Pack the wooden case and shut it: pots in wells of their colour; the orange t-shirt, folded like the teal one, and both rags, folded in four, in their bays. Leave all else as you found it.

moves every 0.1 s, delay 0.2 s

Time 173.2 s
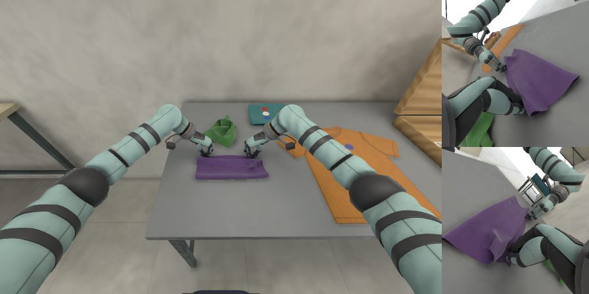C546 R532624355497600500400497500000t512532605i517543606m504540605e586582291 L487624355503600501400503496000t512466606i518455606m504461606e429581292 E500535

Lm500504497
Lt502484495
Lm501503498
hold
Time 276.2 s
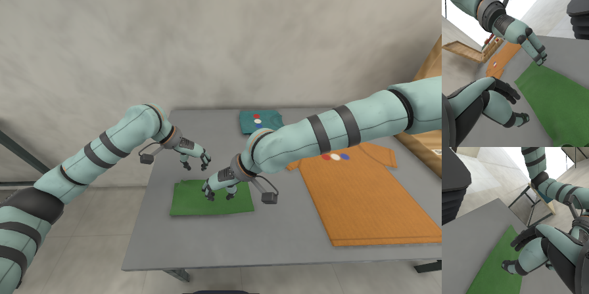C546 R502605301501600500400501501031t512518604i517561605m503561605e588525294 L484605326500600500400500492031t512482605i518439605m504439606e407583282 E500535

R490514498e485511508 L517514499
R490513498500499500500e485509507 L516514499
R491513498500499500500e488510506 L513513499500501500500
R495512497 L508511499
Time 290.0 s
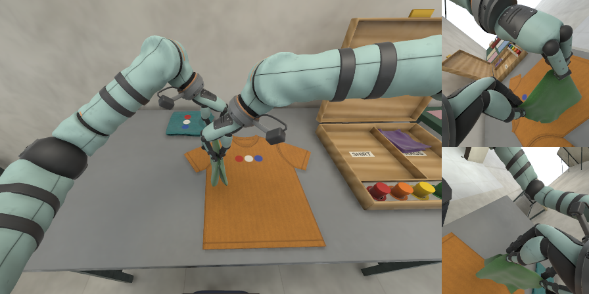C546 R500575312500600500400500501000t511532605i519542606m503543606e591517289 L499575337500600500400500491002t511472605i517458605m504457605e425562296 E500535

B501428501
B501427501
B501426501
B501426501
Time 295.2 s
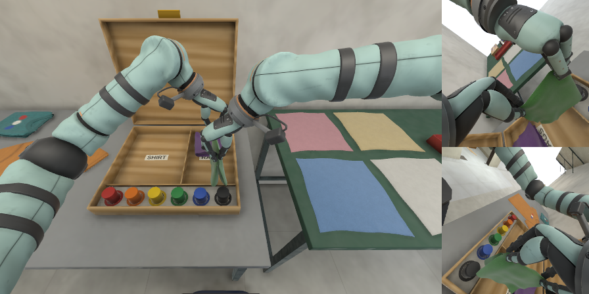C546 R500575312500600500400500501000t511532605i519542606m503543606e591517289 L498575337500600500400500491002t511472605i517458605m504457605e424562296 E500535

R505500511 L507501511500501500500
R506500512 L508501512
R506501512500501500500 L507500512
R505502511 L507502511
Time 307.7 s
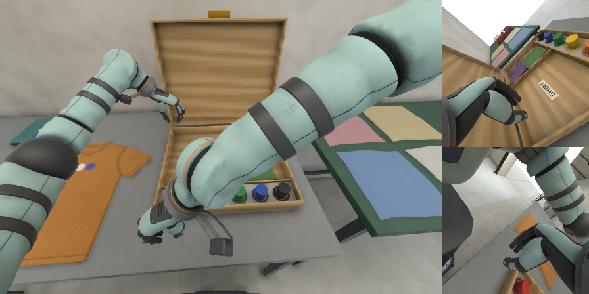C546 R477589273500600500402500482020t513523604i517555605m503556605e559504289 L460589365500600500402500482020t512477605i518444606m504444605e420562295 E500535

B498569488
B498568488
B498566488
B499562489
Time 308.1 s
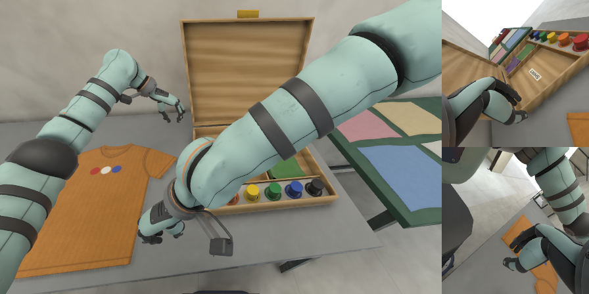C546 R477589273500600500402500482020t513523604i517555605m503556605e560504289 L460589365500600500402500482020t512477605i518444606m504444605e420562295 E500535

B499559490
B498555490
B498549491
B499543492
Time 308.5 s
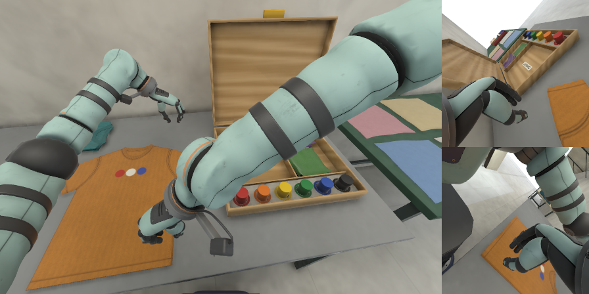C546 R477589273500600500402500482020t513523604i517555605m503556605e560504289 L460589366500600500402500482020t512477605i518444606m504444605e421562295 E500535

B499538494
B499531495
B499524496
B499517497
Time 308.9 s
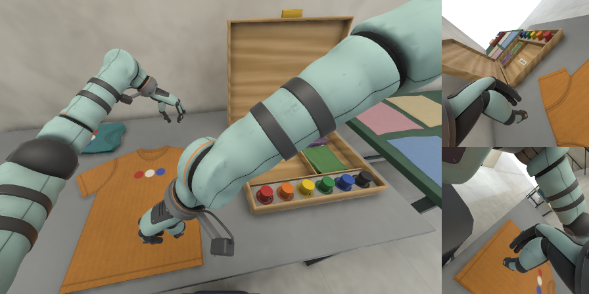C546 R478589273500600500402500482020t513523604i517555605m503556605e559504289 L461589366500600500402500482020t512477605i518444606m504444605e419562296 E500535

B499510498
hold
hold
hold
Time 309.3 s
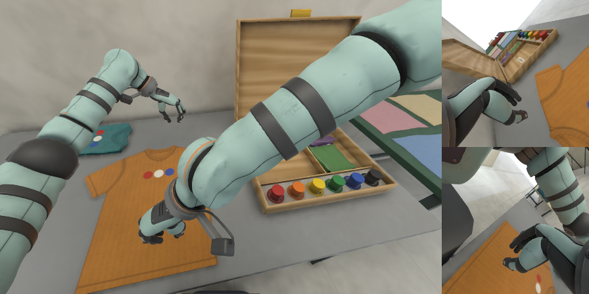C546 R478589273500600500402500482020t513523604i517555605m503556605e561504289 L461589365501600500402500482020t512477605i518444606m504444605e421562295 E500535

hold
hold
hold
hold
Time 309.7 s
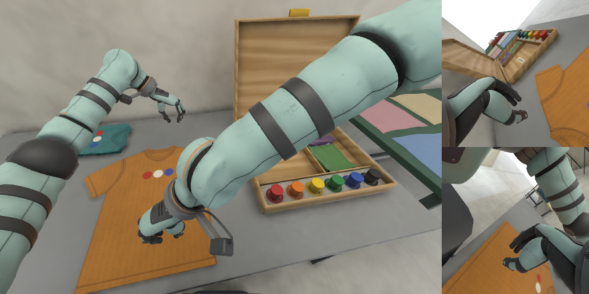C546 R477589273500600500402500482020t513523604i517555605m503556605e559504289 L460589365500600500402500482020t512477605i518444606m504444605e420562295 E500535

hold
R502504498t500498500i500502500m500502500 L502503498t500501500
R503510497t500495500i500506500m500505500 L502509498t500506500i500495500m500495500
R503516497t500495500m500505500 L502515497
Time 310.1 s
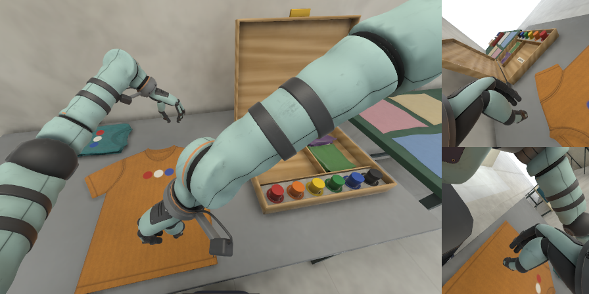C546 R477589272500600500402500482020t513523604i517555605m503556605e559504289 L460589365500600500402500482020t512477605i518444606m504444605e420562295 E500535

R504520496 L503519496
R505524495500499500500 L503523496
R506526494 L504525497
R506527495 L504526497500499500500
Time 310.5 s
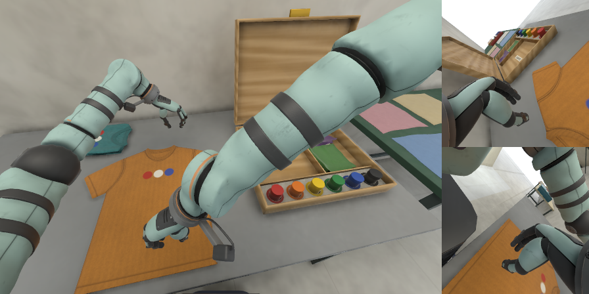C546 R478596272500600500402500482030t513518604i518561605m503560605e556505289 L461596365500600500402500482030t512482605i518440606m504440605e420566294 E500535

R506526495 L504526497
R505525495 L503524496
R504523496500499500500 L502522496
R503519497 L502518497
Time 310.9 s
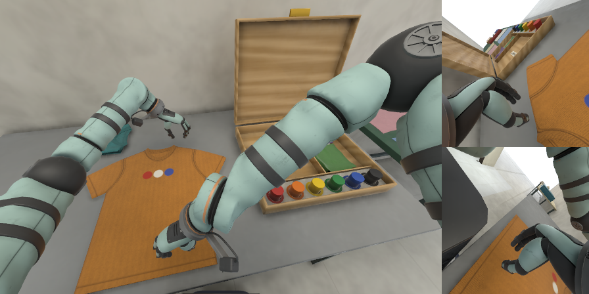C546 R480608270500600500402500481031t513518604i518561605m503561605e558521297 L462608364500600500402500481031t512482605i518439606m504439605e420573292 E500535

R503515497 L502514498
R502513498 L501512498
R501511499 L500511498
R500510499 L500509499
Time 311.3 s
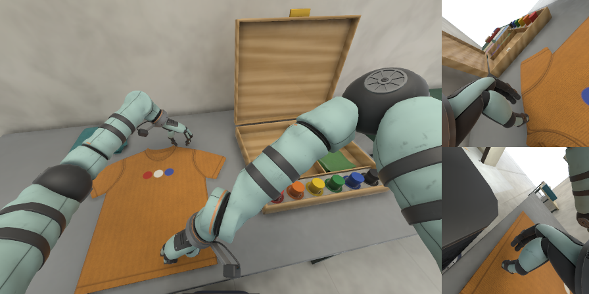C546 R482617269500600500402500480031t513518604i518561605m503561605e560533301 L463617363500600500402500481031t512482605i518439606m504439605e422577291 E500535

R501509499 L501508499501499501500
R501507499 L501506498
R501504499 L501503498500500500500
hold
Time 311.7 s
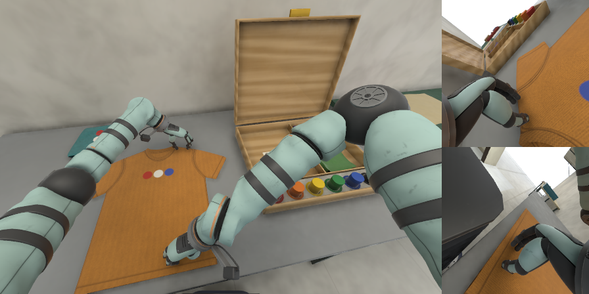C546 R482622269500600500402500480031t513518604i518561605m503561605e560539302 L463622364500600500402500480031t512482605i518439606m504439605e422579291 E500535

L501499499
hold
hold
L500498498
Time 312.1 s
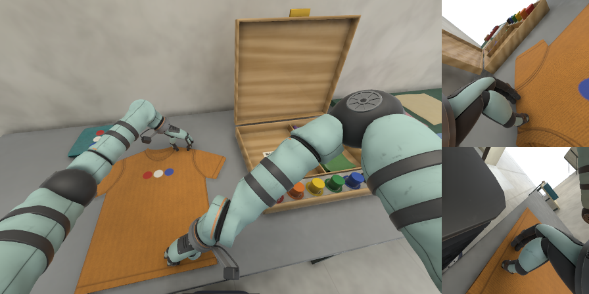C546 R482624269500600500402500480031t513518604i518561605m503561605e560540302 L463624364500600500402500480031t512482605i518439606m504439605e423580291 E500535

R500500498
L500499498
R501500499 L501500498
hold
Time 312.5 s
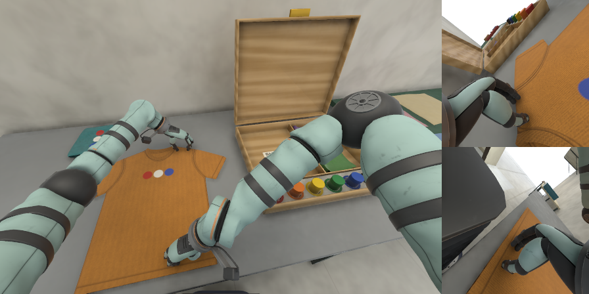C546 R481624269500600500402500480031t513518604i518561605m503561605e560541302 L463624363500600500402500480031t512482605i518439606m504439605e423580291 E500535

L501499499
L500499499
R501500499 L500500498t501500500
hold
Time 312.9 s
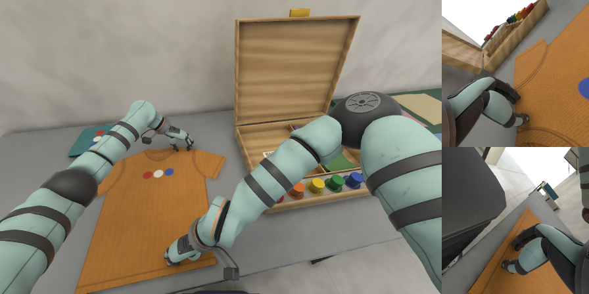C546 R482624269500600500402500480031t513518604i518561605m503561605e560541302 L463624364500600500402500480031t512483605i518439606m504439605e423580291 E500535

hold
Rt500503500i500498500m500497500 L501500499t501496500i500504500m500503500
R500500499t500505500i500496500m500495500 Lt500494500i500506500m500505500
Rm500495500 Li500506500
Rt500504500i500496500m500495500 L500501499t500495500i500506500m500505500
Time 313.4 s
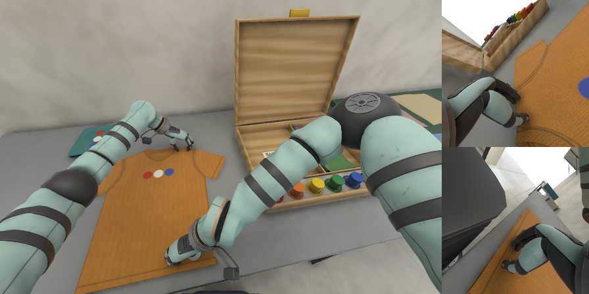C546 R482624269500600500402500480029t513519604i517561605m503560605e560541302 L463624364500600500402500480028t513481605i518441606m504440605e423580291 E500535

Rt500504500i500496500m500495500 Lt500495500i500507500m500505500
R501501499t500504500m500495500 Lt500495500i500507500m500505500
Rt500504500i500496500m500495500 Lt500495500i500507500m500505500
R501500500t500504500i500496500m500495500 Lt500494500i500507500m500505500
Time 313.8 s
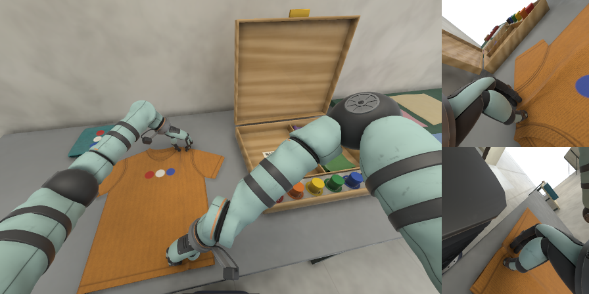C546 R481624269500600500402500480020t512523604i517556605m503555605e559541302 L463624364500600500402500480018t513477605i518447606m504446605e423580291 E500535

Rt500504500m500495500 Lt500494500i500507500m500505500
Rt500505500i500496500m500495500 Lt500494500i500508499m500505500
Rt500505500i500496500m500495500 Lt500493500i500508498m500506500
R500501499t500505500m500495500 Lt500494499m500506500
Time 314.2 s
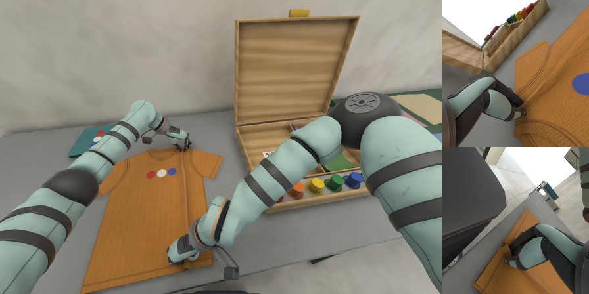C546 R482624270500600500402500480010t512527605i517551605m503548605e560541302 L463624364500600500402500480005t513471605i518455606m504452606e423580291 E500535

Rt501505500i500496500m500495500 Lt500497499m500506499
Rt501506500i500496501m500495500 Li499503499m500507499
Rt501507499i500496500m500494499 Lt500490497i499505498m500503498
Rt501502499i500494499m500499499 Lt501485496i498507497m500503497
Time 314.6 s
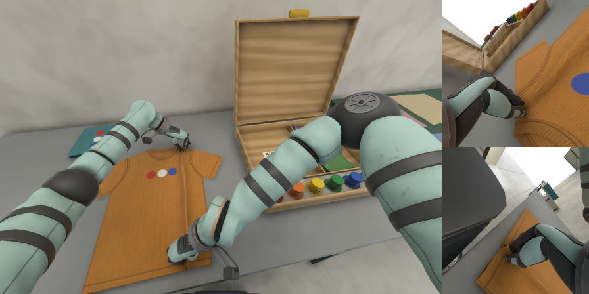C546 R481624270500600500402500480003t512531605i517547605m503544606e559541302 L463624364500600500402500480001t513471606i519459605m504457606e423580291 E500535

Ri500493499 Lt501481494i498510496m500504497
R501501500
Ri500494499 L500501499
Rt501505499i500498500
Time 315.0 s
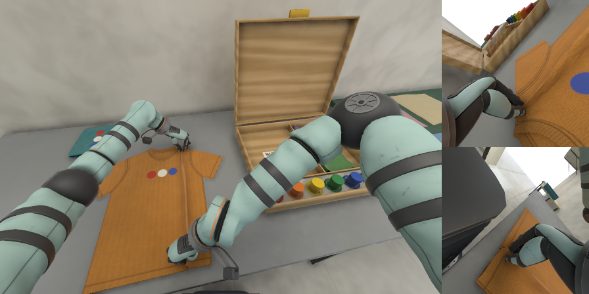C546 R481624270500600500402500480001t512530605i518544606m503543606e559541303 L463624364500600500402500480000t512470606i517457606m503456606e423580292 E500535

Rt501509497i499496498m500497499
Rt502514496i499493497m501496498
Rt502515495m501495498
hold
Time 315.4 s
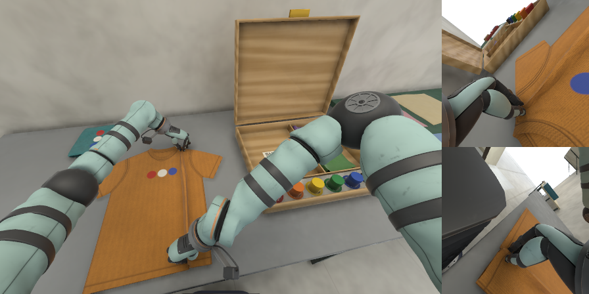C546 R481624270500600500402500480000t512530605i518543606m503543605e559541302 L463624364500600500402500480000t512470606i516458605m503457606e423580291 E500535

Ri499492497
hold
R500501499
hold
hold
hold
R501501499
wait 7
R500499499 L499499498
R500497499 L499497498
R499494499 L499494499
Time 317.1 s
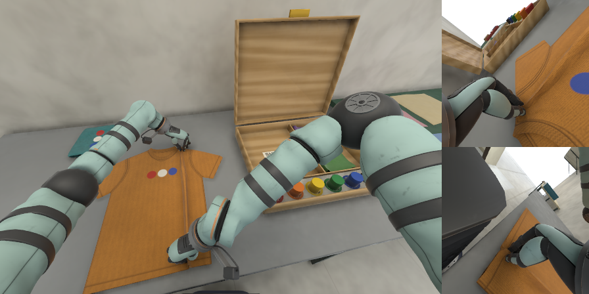C546 R481624270500600500402500480000t512531605i517543606m504543605e560541302 L463624364500600500402500480000t512470606i516458605m503457606e423580291 E500535

R499492498 L498491498
R499491497 L498490497
R498490498 L498489498
R496489498 L497488498
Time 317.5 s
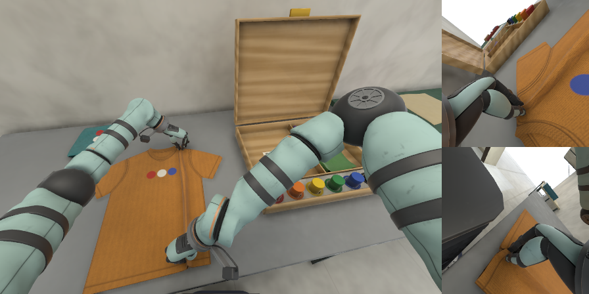C546 R481622269500600500402500480000t512531605i517543606m504543605e559539302 L462622363500600500402500480000t512470606i516458605m503457606e422579290 E500535

R495488498 L495488498
R493487497 L492487497
R491486497 L491486497
R490486497 L491486497
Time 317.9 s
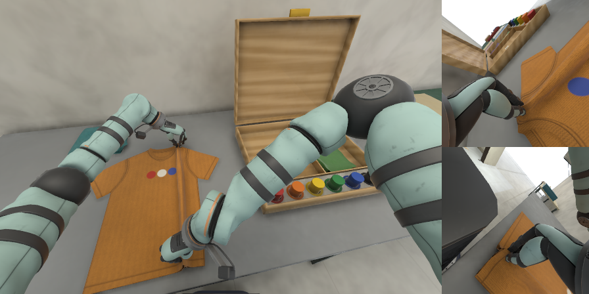C546 R479618269500600500402500480000t512531605i517543606m504543605e557534301 L460618363500600500402500480000t512470606i516458605m503457606e420578290 E500535

R490487496 L491486496
R490486496 L490485497
R490485496 L489485497
R489485496 L489484496
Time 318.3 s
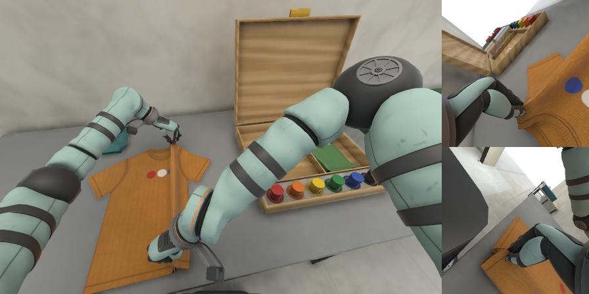C546 R474612268500600500402500480000t512531605i517543606m504543605e553528299 L455612362500600500402500480000t512470606i516458605m503457606e416576290 E500535

R488485497 L488483496
R487484496 L487483496
R486483495 L486483496
R486482496 L485482496
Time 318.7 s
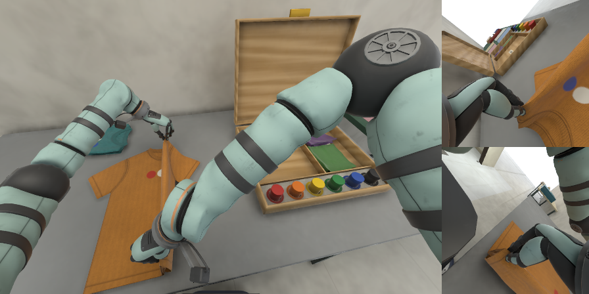C546 R469605267500600500402500480000t512531605i517543606m504543605e548521296 L450605361500600500402500480000t512470606i516458605m503457606e412573289 E500535

R486482496 L485482496
R485482495 L485482496
R485483495 L486482496
R486483496 L485481496
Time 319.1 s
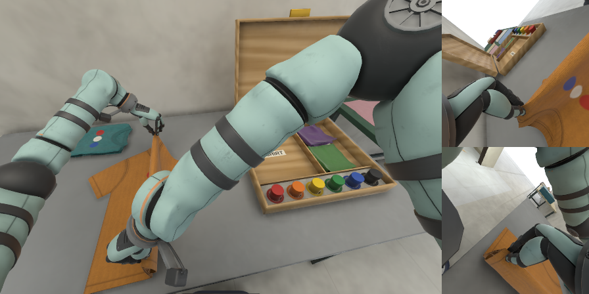C546 R462598265500600500402500480000t512531605i517543606m504543605e541512290 L443598360500600500402500480000t512470606i516458605m503457606e408570288 E500535

R486482496 L485481496
R486482496 L486482496
R486482496 L486482496
R486483495 L486482496
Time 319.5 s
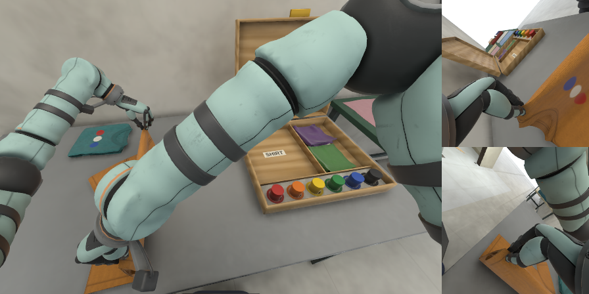C546 R455590264500600500402500480000t512531605i517543606m504543605e538509287 L436591358500600500402500480000t512470606i516458605m503457606e405565287 E500535

R486483495 L486482496
R487484496 L486483496
R488486497 L488485496
R490488497 L491487497
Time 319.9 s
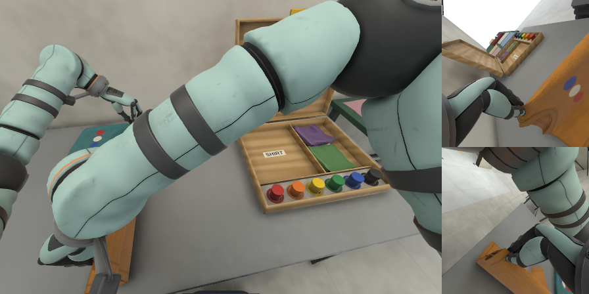C546 R449584262500600500402500480000t512531605i517543606m504543605e535509286 L430584357500600500402500480000t512470606i516458605m503457606e402561286 E500535

R493490497 L494490497
R498494498 L497494498
hold
hold
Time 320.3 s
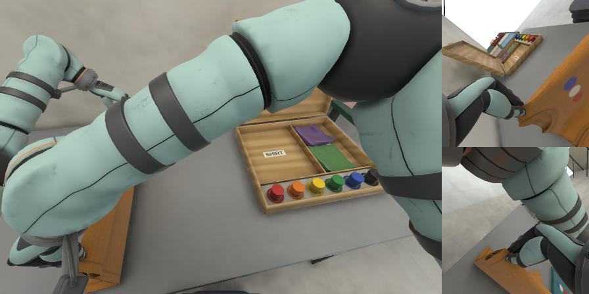C546 R444579261500600500402500480000t512531605i517543606m504543606e533509285 L425579356500600500402500480000t512470606i516458605m503457606e401557286 E500535

L502498498
hold
hold
hold
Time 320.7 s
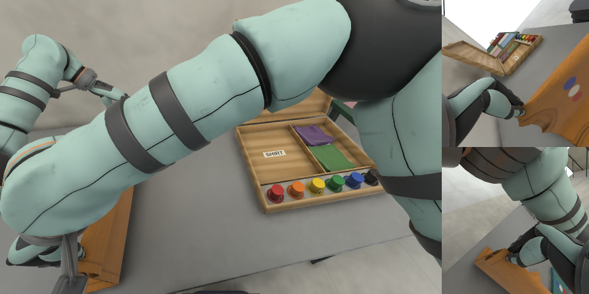C546 R444579262500600500402500480000t512531605i517543606m504543606e533509285 L425579356500600500402500480000t512470606i516458605m503457606e401557285 E500535

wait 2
R501501499501500500500 L501500499
R501504499 L502503499
R502507499e498502500 L503506498
R504509499 L504508498
R505509500 L505509499
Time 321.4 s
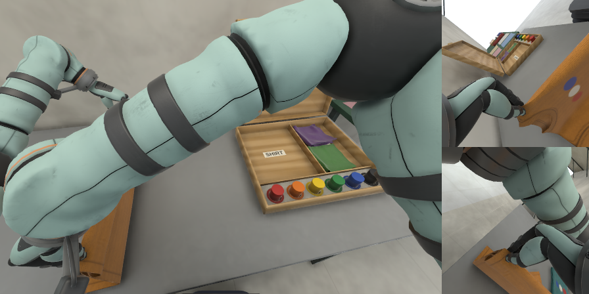C546 R444580262500600500402500480000t512531605i517543606m504543606e532509285 L425580356500600500402500480000t512470606i516458605m503457606e401558285 E500535

R507510501 L507510500
R509511500500500501500 L510511500500500501500
R510511500 L511510500
R511511500500500501500 L511510500500500501500
